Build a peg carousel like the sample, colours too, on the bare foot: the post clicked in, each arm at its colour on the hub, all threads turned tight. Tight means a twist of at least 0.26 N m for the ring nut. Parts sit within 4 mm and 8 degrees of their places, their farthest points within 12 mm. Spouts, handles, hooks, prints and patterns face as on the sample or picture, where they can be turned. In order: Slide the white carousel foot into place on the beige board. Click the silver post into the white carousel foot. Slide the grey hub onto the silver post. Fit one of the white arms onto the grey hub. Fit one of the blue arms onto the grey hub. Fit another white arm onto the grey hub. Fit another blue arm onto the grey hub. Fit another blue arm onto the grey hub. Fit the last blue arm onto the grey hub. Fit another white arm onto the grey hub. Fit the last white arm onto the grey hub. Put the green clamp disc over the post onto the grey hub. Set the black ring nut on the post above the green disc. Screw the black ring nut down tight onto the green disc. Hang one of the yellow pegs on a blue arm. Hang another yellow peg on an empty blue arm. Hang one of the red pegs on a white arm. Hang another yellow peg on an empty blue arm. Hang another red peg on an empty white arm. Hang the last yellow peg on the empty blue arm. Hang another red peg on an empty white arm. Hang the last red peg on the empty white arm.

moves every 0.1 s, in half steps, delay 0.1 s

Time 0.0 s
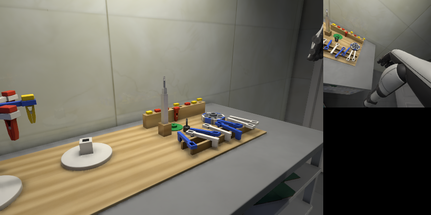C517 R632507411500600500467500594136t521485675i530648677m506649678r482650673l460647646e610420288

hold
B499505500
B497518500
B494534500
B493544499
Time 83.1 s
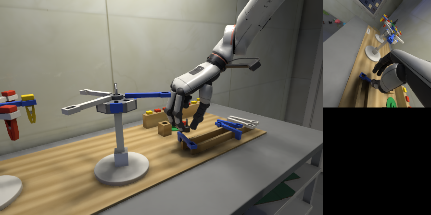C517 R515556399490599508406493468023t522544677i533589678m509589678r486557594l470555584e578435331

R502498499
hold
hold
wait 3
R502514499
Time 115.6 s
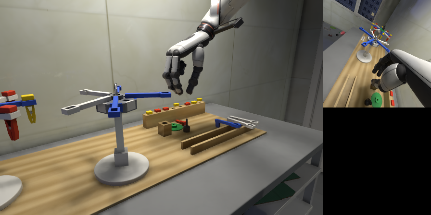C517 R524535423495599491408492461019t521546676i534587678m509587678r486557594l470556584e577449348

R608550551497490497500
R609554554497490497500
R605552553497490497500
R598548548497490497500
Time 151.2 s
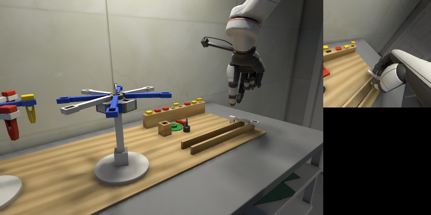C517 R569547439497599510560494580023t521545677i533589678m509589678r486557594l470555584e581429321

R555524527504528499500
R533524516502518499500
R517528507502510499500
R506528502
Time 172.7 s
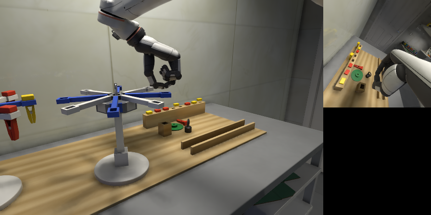C517 R499532431511599505592488538000t524551655i525583657m509562606r486557594l470555585e537466339

R512504516494494500500t499485502i498514500
R517534526488490498500
R524560539484486499500t500496500
R527574548482484499500t500499499
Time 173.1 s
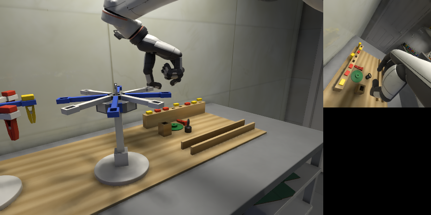C517 R502536436512599498589490544021t524537656i524596657m509562606r486557594l470555585e538472344

R530582553482482499500
R527582548482482499500t500501499
R522568538486484498500
R511558524494490500500
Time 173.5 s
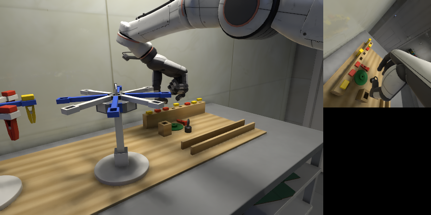C517 R507554445515598485582496556021t524537655i524597657m509562606r486557594l470555585e539490352

R505554512498496501500
R503548505
R502534501
R502518501
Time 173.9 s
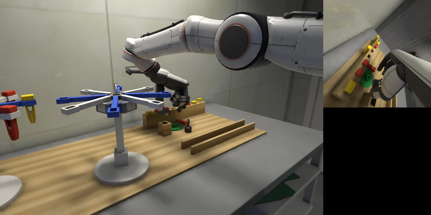C517 R509565448516597483581497559021t524537655i524597657m509562606r486557594l470555585e539497354

hold
hold
hold
hold
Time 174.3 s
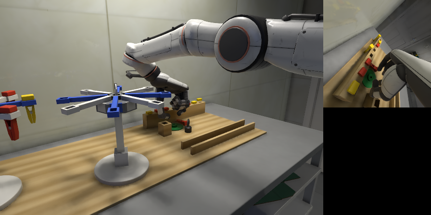C517 R508567448516597483581497559021t524537655i524597657m509562606r486557594l470555585e539498354

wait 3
R503498497
hold
R503506497
R503522497502498501500
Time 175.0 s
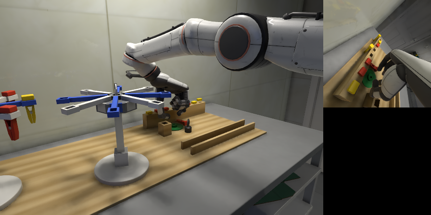C517 R508567448516597483581497559021t524537655i524597657m509562606r486557594l470555585e539497354

R503532497
R503532497
R503528497
R502524499
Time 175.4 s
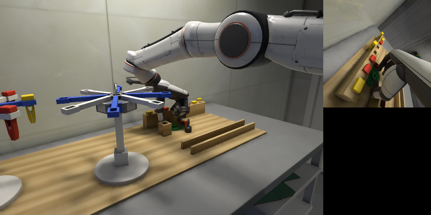C517 R509575447516597484580497560021t524537655i524597657m509562606r486557594l470555585e539497354

R501516498
hold
R503502497
Rt500501500i500498500
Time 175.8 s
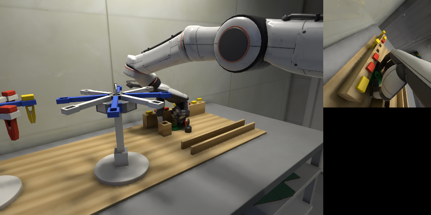C517 R508577447516598484580497560021t524537654i524596656m509562606r486557594l470555585e538497354

Rt501504500i501495500
hold
Ri501495500
Rt500502500i500495500
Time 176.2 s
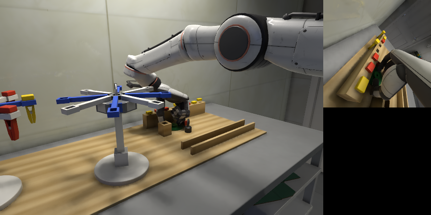C517 R509577448516598485580496560015t525541654i525592656m509562606r486557594l470555585e538497354

hold
Rt500502500i501495500
R503502497500500500500t500499500i500499500
Rt500501499i500498499m500500498r500500498l500500499
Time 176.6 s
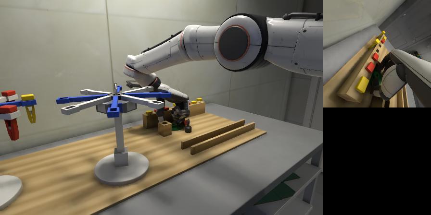C517 R509577448516598485580496560012t524542655i525589657m509562606r486557594l470555585e538497353

Rt500503498i500496498m500499495r500500496l501500496
Rt501505499i501495498r500500496l501501496
Rm500500495r500500496l501501496
Rt501506499i501495499m500500495r500500496l501501496
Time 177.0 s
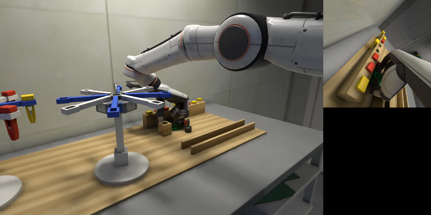C517 R509577448517598485580495560010t525543654i525588656m509561599r486557589l470556580e538497353

Rr500500496
Ri501494498m500500496r500501496l500501497
Rm500500496r500501496l500501497
R501496498t501506498m500500496r500501496l500501497
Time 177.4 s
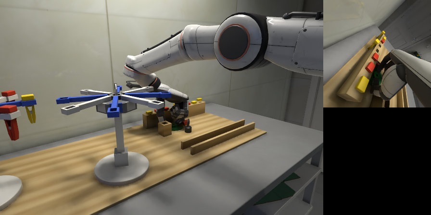C517 R509577448516598485580496560010t524543654i525587656m509561594r486558584l470557576e538497353

R501490498m500501496r499501496l500501497
R502482499
R505478497m500502498r499502498l500501498
R503480497
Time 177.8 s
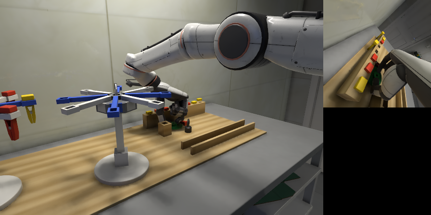C517 R509574447516598485580496560010t525543654i525587656m509563590r486559581l469559573e538495353

R502482499
R502488499m500501499r500502499
hold
R502496499
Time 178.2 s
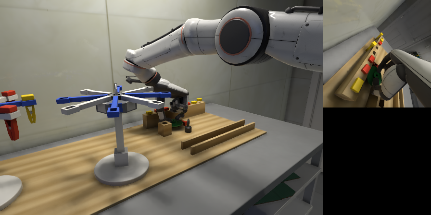C517 R509572447516598485580496560011t525543654i525587656m509564589r486561580l469559572e539494353

hold
R502496499
R502480499
R501456496
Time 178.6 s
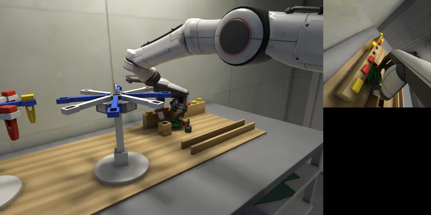C517 R508570448516597485580496560011t525543654i525587656m509564589r486561579l469559572e539494353

R498432491
R496418484
R490408472
R481404459498498499500
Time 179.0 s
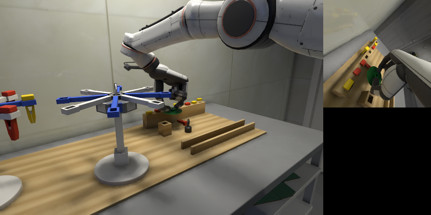C517 R507554444516598485580496560011t525543654i525587656m509564589r486561579l469559572e539484350

R475400444
R472402435
R467406429
R462412424
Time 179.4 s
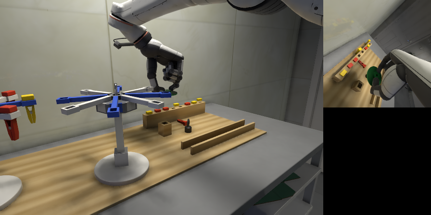C517 R500533432516598485580496560011t525543654i525587656m509564589r486561579l469559572e538470342

R460422417498498499500
R458430410
R454444405496498499500
R449454399496496499500
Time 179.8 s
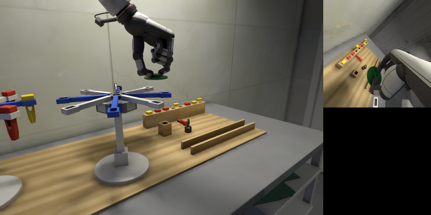C517 R490518413516598486579496562011t525543654i525587656m509564589r486561579l469559572e536460332

R450468397497496497500
R451476393496496499500
R449480393496496499500
R448478395
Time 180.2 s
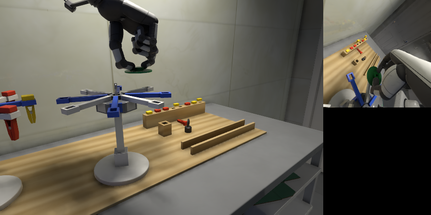C517 R478511391517597485576496564011t525543654i525587656m509564589r486561579l469559572e534454321

R453484406498498499500
R464490424498496499500
R479502452
R490516476
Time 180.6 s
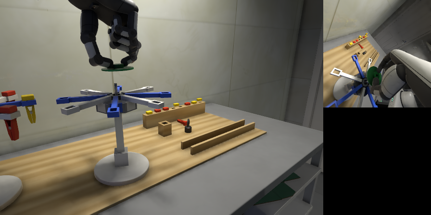C517 R470509374518597486575496566011t525543654i525587656m509564589r486561579l469559572e530454314

R500524492
R503524497
R502512499
R502504499
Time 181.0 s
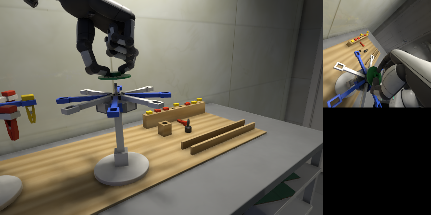C517 R469514373518597485575496566011t525543654i525587656m509564589r486561579l469559572e530454314

hold
hold
Rt502507497i501495499
hold
hold
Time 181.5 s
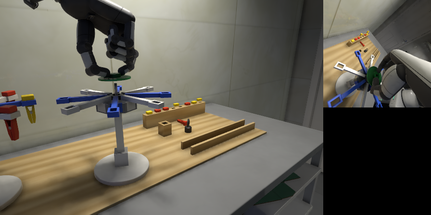C517 R469514373518597485575497566011t525544654i525588657m509564589r486561579l469559572e530454314

R505504497499500502500
R505512497
R505516497
R502514499
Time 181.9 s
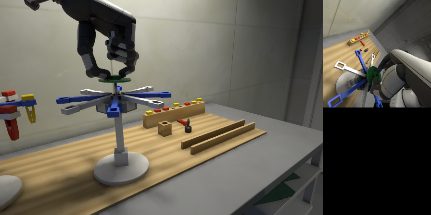C517 R470517373517597484575497566011t525544654i525588657m509564589r486561579l469559572e531453314

R502506499
hold
hold
R502508499
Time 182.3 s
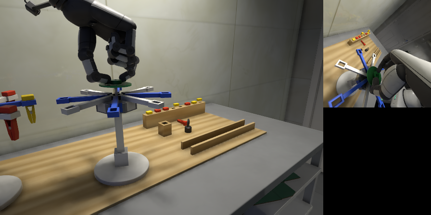C517 R469518373517597484575497566011t525544654i525588657m509564589r486561579l469559572e531453314

R502520499
R502526499
R504522499
R504512499
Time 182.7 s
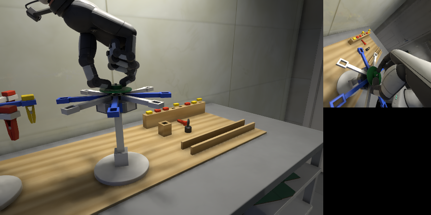C517 R469523373517597484575497566011t525544654i525588657m509564589r486561579l469559572e530453314

hold
hold
R502498499499500502500
hold
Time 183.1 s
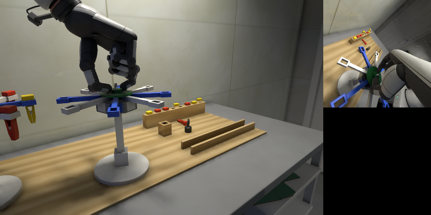C517 R470524373517597484575497566011t526544654i525588657m509564589r486561579l469559572e531453314

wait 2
Rt500504498i500495498
Rt500501499i500498499
Rt500499500i500501500
Rt500499500i500502500
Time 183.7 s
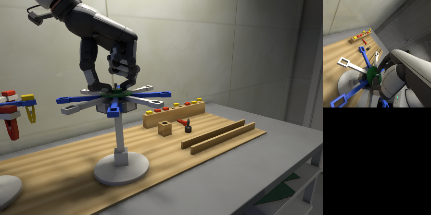C517 R470524373517597484575498566012t525543654i525588657m509564589r486561579l469559572e531453314

Rt500499500i500502500
Rt500498500i500502500
Rt500494501i500507500m500499502r500499502l500499502
Rt499494500i499507500m500499508r500500505
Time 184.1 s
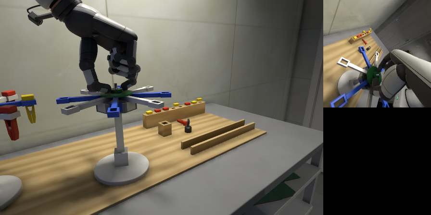C517 R470524373517597484575498566015t525541654i525591657m509564589r486561580l469559572e531453314

Rt499497500i499504500m500499508r500498505l501498507
Rm500500509r500495506l501499505
R502494499m500499508r500497506l502497505
R502472499m500499507r500498505l501498504
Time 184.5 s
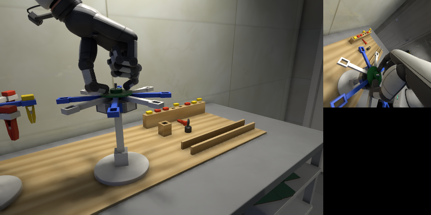C517 R470524373517597484575498566022t524536654i524596657m509563600r486557587l469557579e531453314

R502450499l501498504
R502442499r500500503
R502450499l500501502
R502470499r500501502
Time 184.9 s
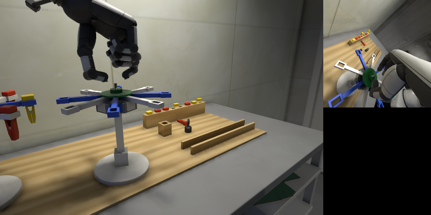C517 R469514373516597484575498566021t524537654i524596657m509562605r486556592l470554583e531452314

Rr500501502l500501501
hold
hold
hold
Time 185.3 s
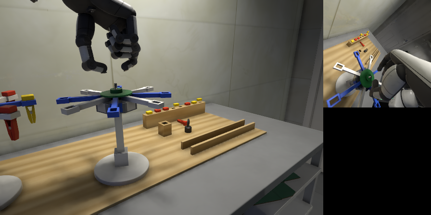C517 R469512373516597484575498566021t524537654i524596657m509562605r486557594l469555584e531453314

hold
Rt500499502i500502503m500500502
Rt500491511i500513513m499501516
Rt499474521i501532521m498513545
Rt499459519i506543516m498553565
Rt499461508i508530506m501582551
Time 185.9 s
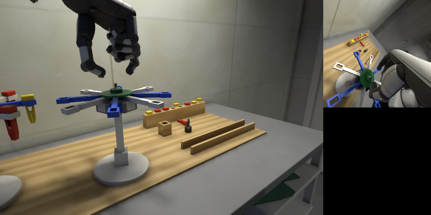C517 R469512373516597484575498566056t524518673i524623677m507568640r486557594l469555584e531453314

Rt498477500i508516499m502570523
Rt498489498i505507499m502533502
Rm501511499
hold
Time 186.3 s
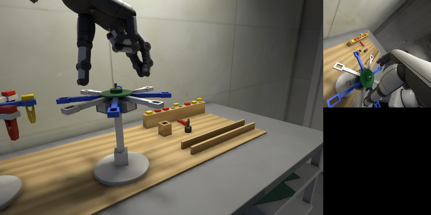C517 R469512373517597484575498566136t521485675i534647677m509646678r486557594l469555584e531453314

Ri500501500
Rt500505501i500497501m500498500
R504482501t500510501i500488501m500492500
R505458504t500515501i500485501m500487500
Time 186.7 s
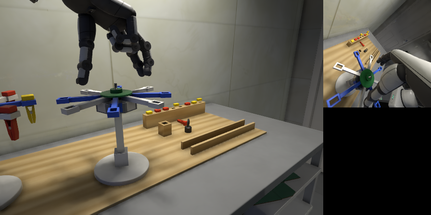C517 R469510373517597484575498566135t521488676i534643678m509646678r486557594l469555584e531453314

R516448515t500511501i500488500m500487500
R529454530i500488500m500488500
R547472552502500501500i500488500m500488500
R562496571t500502498i500488500m500488500
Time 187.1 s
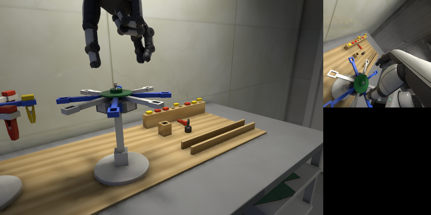C517 R475501380516597485575498566105t521500677i534625678m509629678r486557594l469555584e534451316

R576512588501502502500t500508499i500488500m500488500
R579520593t500511500i500488500m500488500
R580526595503502503500t500512500i500488500m500488500
R579536593505502504500t500512500i500488500m500488500
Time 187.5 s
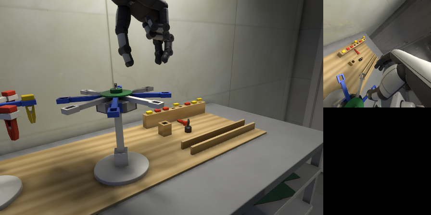C517 R491506400515598484576499565079t521511677i534609678m509613678r486557594l469555584e542447323

R577548590509504505500t500511500i500495500m500488500
R571560582510504507500t500511500i500495500m500495500
R565572574510506507500t500511500i500497500m500495500
R563584569512506508500t500511500
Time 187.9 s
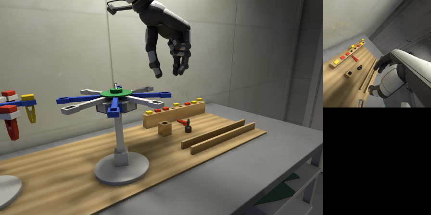C517 R507522421509599489579499562052t521528677i534601678m509601678r486557594l469555584e549445329

R556594563514506510500t500505499i499496499m500495499r500500499
R552598555514508510500t500499500i500499500m500499500r499500500
R546592547514508510500t500501500
R542590542512506508500t501512498i500496499m500496499r500500498l501500498
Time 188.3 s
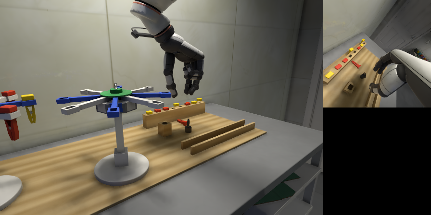C517 R517540432503600496581500558048t521530676i534599678m509599678r485557594l469555584e553447334

R529578530511504505500t500503500i500501500m500501500r501500500l501500500
R513568512r500500501
R506552502m500503501
R502536499502500501500
